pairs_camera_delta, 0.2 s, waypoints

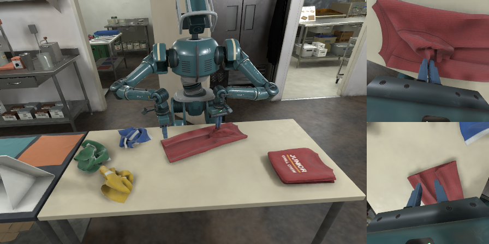R -94 60 1040, 5 85 52, -22 -50 84, 31. L 204 17 1202, 5 84 54, -95 20 -22, 4. Base. Camera 1524, -5 -85 -53

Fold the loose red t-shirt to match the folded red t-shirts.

R: position x=+0 y=+0 z=+0 | L: position x=+2 y=-5 z=-7 grip=+2 | base forward=+0 left=+0 turn_left=+0.0
